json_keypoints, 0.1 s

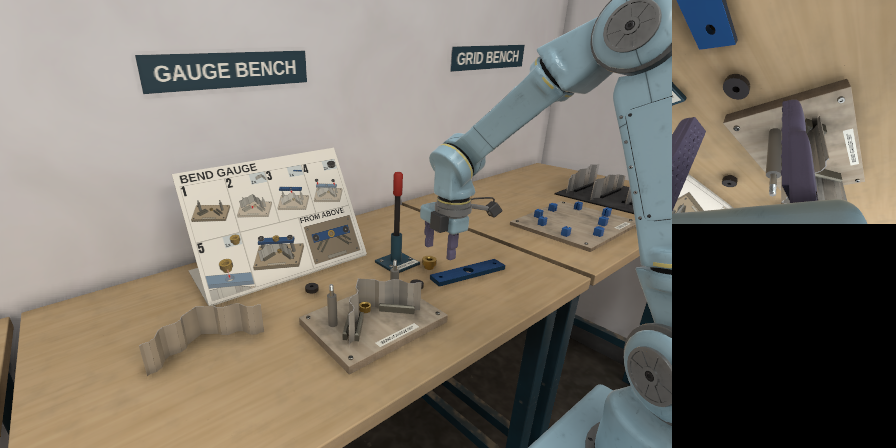R 474 -46 112, 0 0 -100, -99 14 0, 60. Camera -10 550 492, 77 -51 -39, -56 -83 -3
{"arm": {"points": [474.4, -45.8, 231.6, 513.4, -51.4, 111.5, 434.5, -40.5, 111.7]}}

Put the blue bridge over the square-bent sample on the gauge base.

{"arm": {"points": [477.1, -95.6, 210.6, 515.7, -103.9, 90.5, 437.8, -87.5, 90.7]}}
